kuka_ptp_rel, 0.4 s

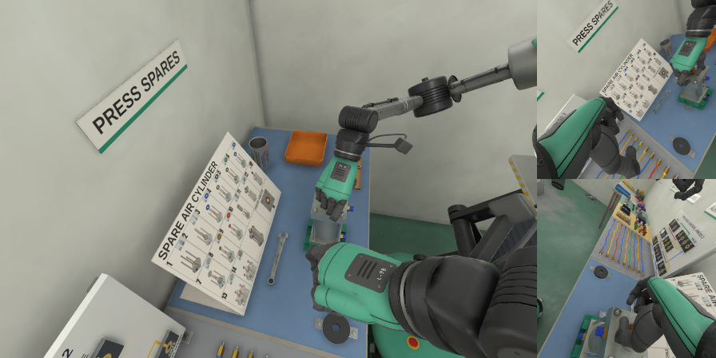R joints 51 17 -54 93 62 -73 -18, 453 73 197, -1 1 -100, 26 97 1, 13, tips 18 27 106, 17 65 108, 6 44 74, -10 41 65, -22 39 59. L joints 46 87 -30 117 91 -67 6, 439 322 362, 1 0 -100, -91 42 -1, 32, tips 16 -15 108, 16 -79 108, 6 -43 74, -10 -40 66, -21 -39 59. Torso joints 358. Base. Camera 475 453 729, 25 -63 -74, -96 -26 -10

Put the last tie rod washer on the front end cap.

R: PTP_REL {A1 0.22, A2 -0.05, A3 0.13, A4 0.08, A5 0.11, A6 -0.27, A7 0.14}
R: GRIP(10.7)
R: SET_thumb({thumb_x -0.3, thumb_y 1.1, thumb_z 0.3})
